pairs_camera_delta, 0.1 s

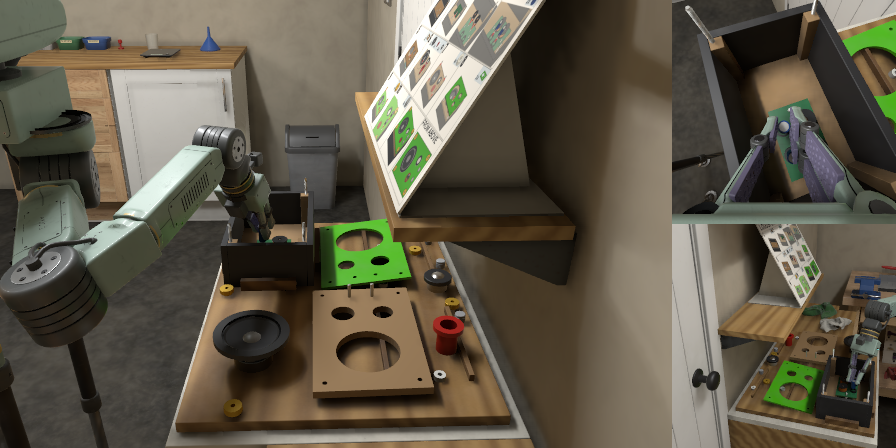R -151 3 1130, 17 53 83, 95 14 -28, 15. Base. Camera 590, 0 -90 -44

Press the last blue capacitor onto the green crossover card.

position x=-1 y=+3 z=+2 rotation rx=-0.1 ry=+0.0 rz=-0.1 grip=-15 | base forward=+0 left=+0 turn_left=+0.0
